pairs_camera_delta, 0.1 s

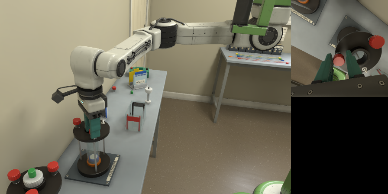R -165 104 683, -6 89 46, -55 -41 73, 32. Base. Camera 619, 5 -88 -46

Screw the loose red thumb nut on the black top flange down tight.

position x=+0 y=-1 z=+0 rotation rx=+0.2 ry=-3.4 rz=-1.7 grip=-10 | base forward=+0 left=+0 turn_left=+0.0
